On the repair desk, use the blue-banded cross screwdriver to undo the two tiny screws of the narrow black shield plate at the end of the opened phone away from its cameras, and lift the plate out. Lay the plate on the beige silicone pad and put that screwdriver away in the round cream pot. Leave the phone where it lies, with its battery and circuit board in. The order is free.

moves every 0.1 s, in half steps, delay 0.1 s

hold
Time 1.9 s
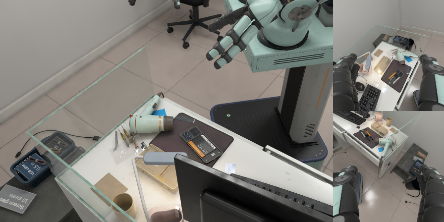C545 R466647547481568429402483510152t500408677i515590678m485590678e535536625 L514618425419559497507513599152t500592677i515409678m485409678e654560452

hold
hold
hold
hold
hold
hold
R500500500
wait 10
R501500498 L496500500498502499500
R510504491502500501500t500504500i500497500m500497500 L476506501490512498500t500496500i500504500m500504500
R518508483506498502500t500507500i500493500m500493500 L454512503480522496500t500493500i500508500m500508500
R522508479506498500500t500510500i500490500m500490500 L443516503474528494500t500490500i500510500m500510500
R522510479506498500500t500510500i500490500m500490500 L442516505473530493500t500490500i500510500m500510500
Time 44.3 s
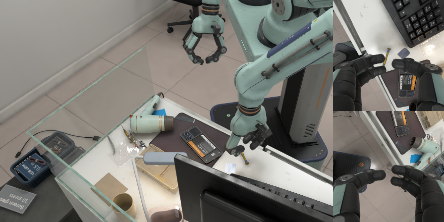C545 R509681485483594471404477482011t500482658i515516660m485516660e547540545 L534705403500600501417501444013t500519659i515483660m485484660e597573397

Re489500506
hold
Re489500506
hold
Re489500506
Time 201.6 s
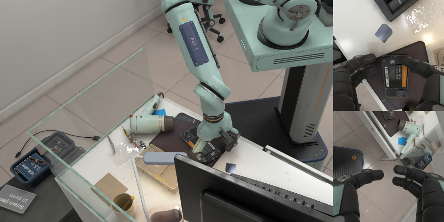C545 R499666513472591469406467489020t500478658i515520660m485520660e552528570 L512716410504600502414504448061t500544668i515460669m485459669e490583467

L512502507t500498499
L512500507t500497500
L512500507
L512500507t500497500
L512500507
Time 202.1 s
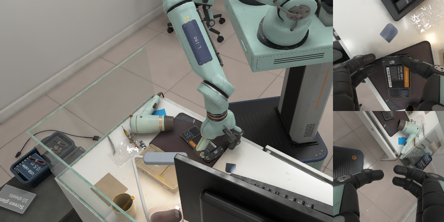C545 R499666513472591469406467489020t500478658i515520660m485520660e552528570 L515716411504600502414505448060t500543667i515460669m485459669e491582467

hold
Lt500498500
hold
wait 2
L507500505
L512500507t500500501
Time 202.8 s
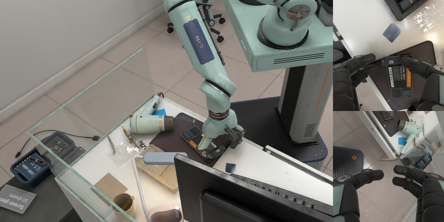C545 R499666513472591469406467489020t500478658i515520660m485520660e552528570 L516716412504600503414505449059t500541667i515460669m485459669e491582467

L510500506t500501500
Lt500501500
hold
hold
L496490499500504500500t500497495i500503495m500503495
L493480495500512500500t500493491i500507491m500507491
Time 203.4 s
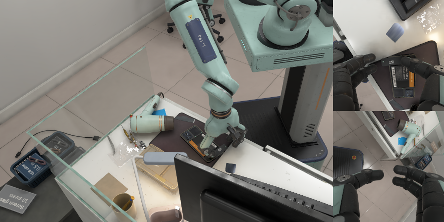C545 R499666513472591469406467489020t500478658i515520660m485520660e552528570 L518716413504600503414505449059t500541667i515460669m485460669e492580467

L493482497499538502500t500491492i500509492m500510492
L496494500501564503500t500492495i500510495m500510495
L499500502501578503500i500510499m500510499
L500500500501580503500t500496500i500505500m500506500
L500500500501580503500t500497501i500504500m500504500
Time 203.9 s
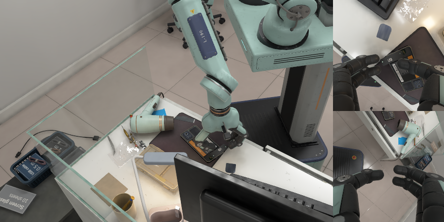C545 R499666513472591469406467489020t500478658i515520660m485520660e552528570 L517713413503600501401503487036t500531658i515472660m485472660e495574464

L500500500499580502500t500496501i500502500
L500500500499580502500i500501500e526474472
L499500502501580503500t500496499i500501499m500502499
L502502501501580503500t500499500i500501500m500501500
L502502501501576503500m500501500e528480464
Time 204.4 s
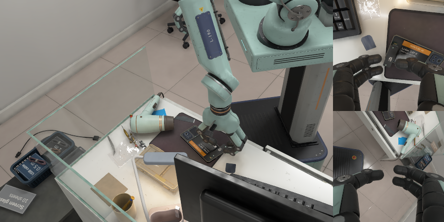C545 R499666513472591469406467489020t500478658i515520660m485520660e552528570 L517713413502600500418502557027t500526659i515476660m485476660e502567456

L500510500501554503500t500498499i500503499m500503499
L499516502501530503500t500499500i500500501m500499500
L500514500500514500500i500499500m500499500
hold
hold
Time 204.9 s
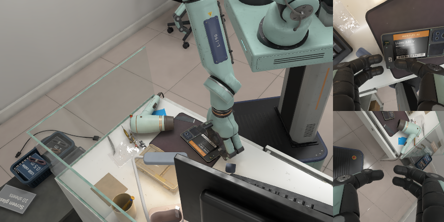C545 R499666512472591469406467489020t500478658i515520660m485520660e552528570 L517716413500600500449500586025t500524658i515477660m485477660e506566449

hold
hold
L502502505500494500500
L505506509500488500500
L505508509499488502500
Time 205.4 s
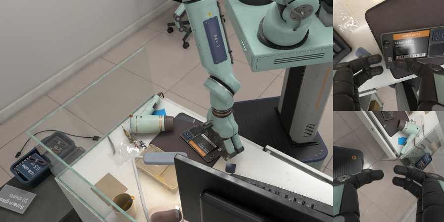C545 R499666513472591469406467489020t500478658i515520660m485520660e552528570 L517717414500600500445500584026t500524659i515476660m485477660e506566449

L505510504
L502508501500498500500
L500508500
L499506502
hold
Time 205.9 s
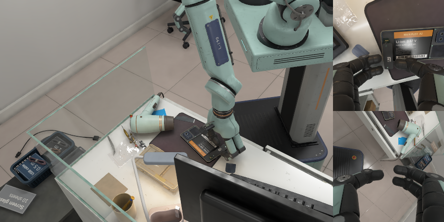C545 R499666513472591469406467489020t500478658i515520660m485520660e552528570 L518719414500600500443500582026t500524659i515476660m485477660e505567447

hold
Lt500501500
hold
Lt500497500i500503500m500503500
Lt500495500i500505500m500505500
hold
Lt500497500i500505500m500505500
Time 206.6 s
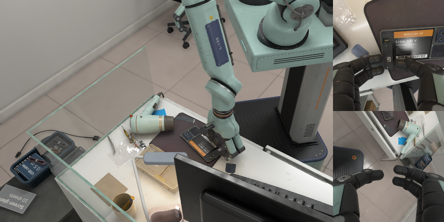C545 R499666513472591469406467489020t500478658i515520660m485520660e552528570 L518719414500600500443500582019t500521658i515479660m485480660e505568447

Lt500497500i500505500m500505500
Li500505500m500505500
Lt500501499i500501499m500500499
Lt500499498i500502498m500501498
Lt500498498m500502498
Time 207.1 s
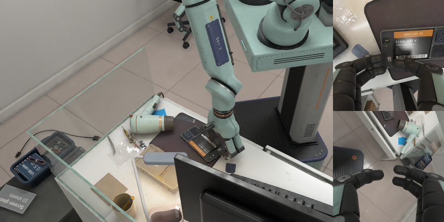C545 R499666513472591469406467489020t500478658i515520660m485520660e552528570 L518719414500600500443500582015t500521659i515483660m485483660e505567447

Lm500501499
Lt500496498i500503499m500502499
hold
hold
L500490500
L498480499
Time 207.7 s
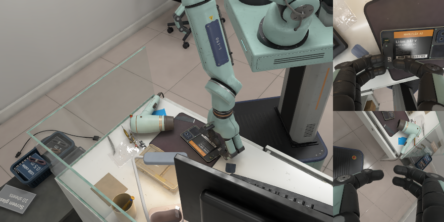C545 R499666512472591469406467489020t500478658i515520660m485520660e552528570 L518718414500600500443500582015t500521658i515482660m485483659e506567448

L496476500
L490474503
L475450503
L457426504500498500500
L438424503499492502500
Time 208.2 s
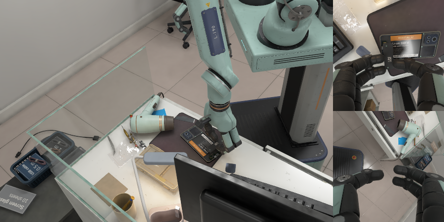C545 R499666512472591469406467489020t500478658i515520660m485520660e552528570 L512707415499600500442500582015t500521658i515482660m485483659e508559457

L425440500500484504500e488490579
L413460497499474508500
L405476494498466510500
L402484493499464513500
L398486491499464513500
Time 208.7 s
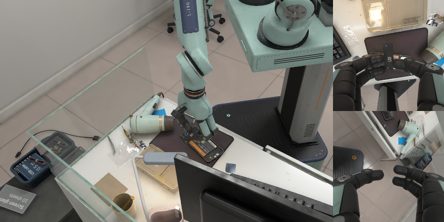C545 R499666513472591469406467489020t500478658i515520660m485520660e552528570 L492697414493600498427496568015t500521658i515482660m485483659e505559472

L398486491498462514500
L397486493497462514500
L397488493497464514500
L399490489498464514500e470546537
L401496484499464513500e467554528
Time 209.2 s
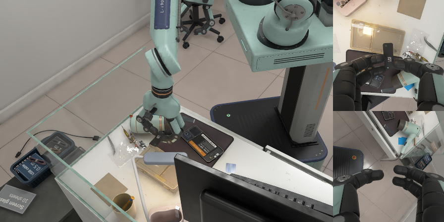C545 R499666513472591469406467490020t500478658i515520660m485520660e552528570 L465693412484598493409488540015t500521658i515482660m485483659e498568482

L404504476501464509500
L415516466504470501500
L427528457507476494500
L435532452508480490500
L443532453508482490500
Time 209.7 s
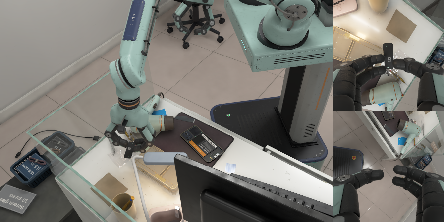C545 R499666513472591468406467490020t500478658i515520660m485520660e552528570 L443697404486599492402487513015t500521658i515482660m485483659e488585482

L451530456508482490500
L454530460507484492500
L460526465505488493500
L468520472504490495500
L471518475503490497500
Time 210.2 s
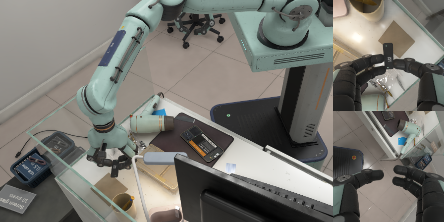C545 R499666512472591468406467489020t500478658i515520660m485520660e552528570 L430705393497600497400497498015t500521658i515482660m485483659e484609463

L471518475505490498500
L471520475506490496500
L481512482503494497500
L492506493
hold
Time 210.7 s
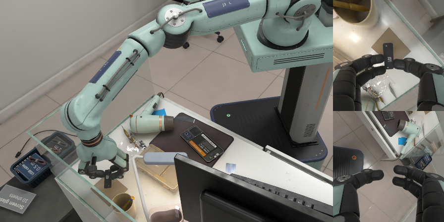C545 R499666512472591469406467489020t500478658i515520660m485520660e552528570 L425709388501600500400501491015t500521658i515482660m485483659e486619450

hold
hold
L497522497
L492544493
L492556493
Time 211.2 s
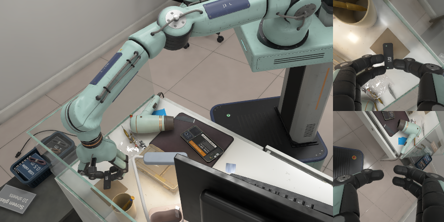C545 R499666513472591468406467490020t500478658i515520660m485520660e552528570 L424713388500600500400500491015t500521658i515482660m485483659e487624447

L492548493
L494534498
L498520499
L500512500
hold
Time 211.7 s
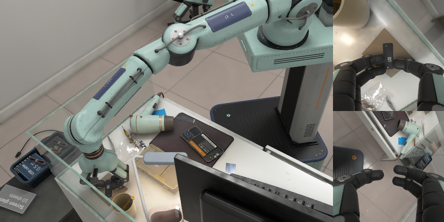C545 R499666513472591469406467489020t500478658i515520660m485520660e552528570 L423721387500600500400500491015t500520658i515483659m485483659e489631443

hold
hold
L500500500
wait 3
Lt500498499i500501499m500501500
Lt500499500i500501500m500501500
Lt500501500i500499500m500499500
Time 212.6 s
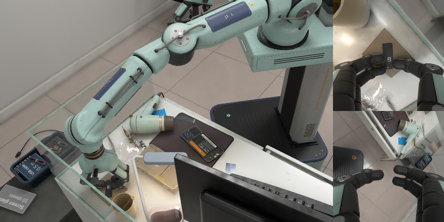C545 R499666513472591469406467489020t500478658i515520660m485520660e552528570 L423721387500600500400500491015t500520658i515483659m485483659e489630443

hold
Lt500502500i500498500m500498500
Lt500502500i500498500m500498500
Lt500504500i500495500m500495500
Lt500504500i500495500m500495500
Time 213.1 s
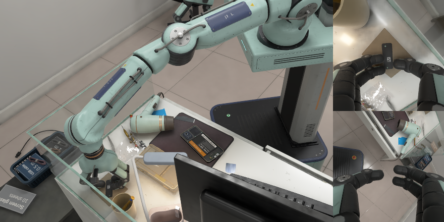C545 R499666513472591469406467489020t500478658i515520660m485520660e552528570 L423721387500600500400500491018t500522658i515481659m485481659e489630443

hold
Lt500501500i500497500m500497500
hold
hold
Li500500501
Lm500500501
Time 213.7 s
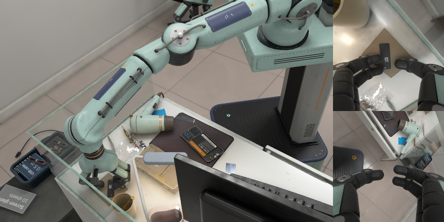C545 R499666513472591469406467489020t500478658i515520660m485520660e552528570 L423721387500600500400500491026t500525658i515476659m485476659e489630443

Li500501501m500501501
Lt500499501i500499501m500499501
Lt500500501i500500501m500500501
L500498500t500499501
L501494498
L503490499m500501500
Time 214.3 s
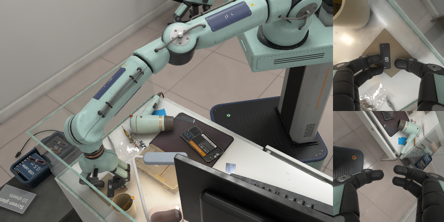C545 R499666513472591469406467489020t500478658i515520660m485520660e552528570 L423721387500600500400500491025t500525659i515477660m485476660e489630443

L504486501
L501476503i500501500
L500464500
L503454503499500502500
L506448513498500506500
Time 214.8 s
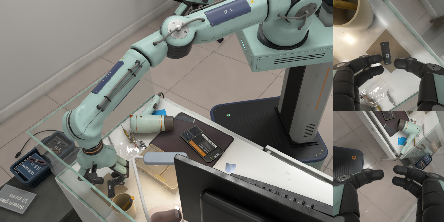C545 R499666512472591469406467489020t500478658i515520660m485520660e552528570 L423714387499600500400499491024t500524659i515477660m485477660e488626445

L509446521495500507500
L512448524495500507500
L515454528494500509500
L518458531494500510500
L520460536493502512500e501434574
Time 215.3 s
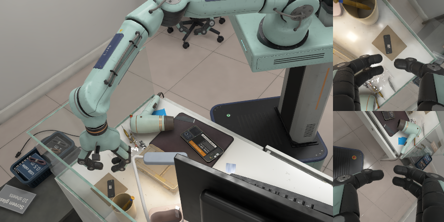C545 R499666512472591469406467489020t500478658i515520660m485520660e552528570 L426702392491600496401491491024t500524659i515477660m485477660e484607460

L523454539492502514500e507430578
L528446544490500515500
L530438549489500517500
L533434557490502520500
L533440552491502518500
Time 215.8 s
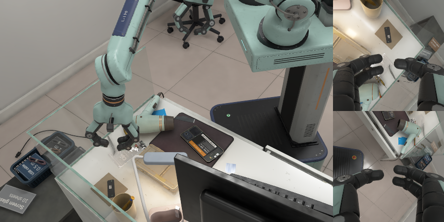C545 R499666513472591469406467489020t500478658i515520660m485520660e552528570 L432688404476596488403475494024t500524659i515477660m485477660e488587481

L520464530
L507490509497500501500
hold
hold
hold
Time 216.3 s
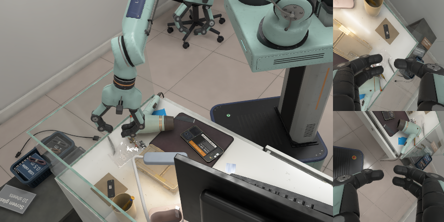C545 R499666512472591469406467489020t500478658i515520660m485520660e552528570 L436682409469594485405469496024t500524659i515477660m485477660e494575490

hold
hold
hold
hold
hold
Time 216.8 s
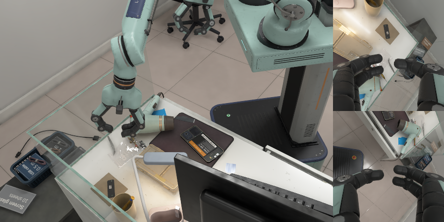C545 R499666513472591469406467489020t500478658i515520660m485520660e552528570 L436681409470594485405469496024t500524659i515477660m485477660e493575489

hold
hold
hold
hold
hold
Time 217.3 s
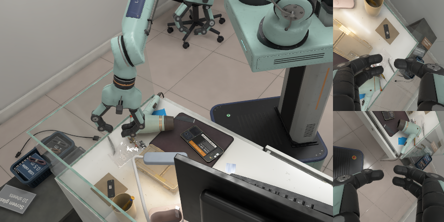C545 R499666513472591469406467489020t500478658i515520660m485520660e552528570 L436681409470594485405469496024t500524659i515477660m485477660e493575489

done
